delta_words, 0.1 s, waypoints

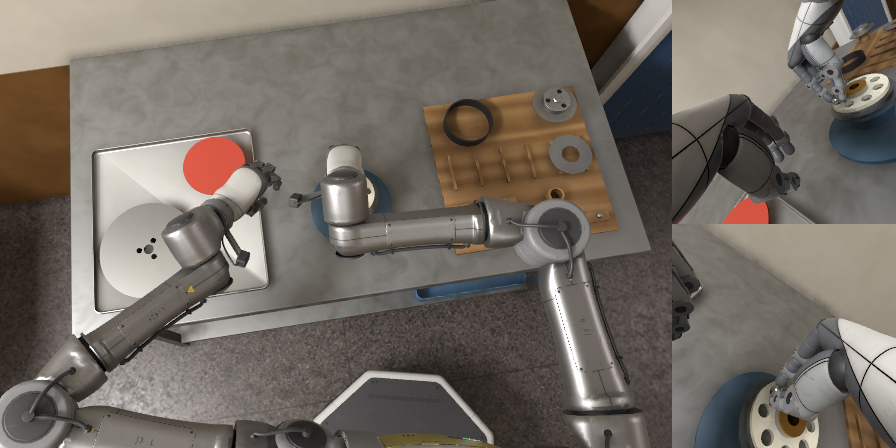R -11 1037 415, 0 100 0, 4 0 100, 2, tips 16 37 135, 18 62 136, 7 48 70, -11 46 61. L -155 1025 385, 18 94 29, -49 34 -80, 22, tips 15 -32 134, 25 -70 136, 6 -69 136, -11 -70 131. Base. Camera 1138, -1 95 30, 100 2 0

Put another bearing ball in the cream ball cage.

R right 0 open 1t500498500i500501500m500499501r500500500 L right 0 tipaway 0t500500500i500501500m500500500r500500500 B500501500
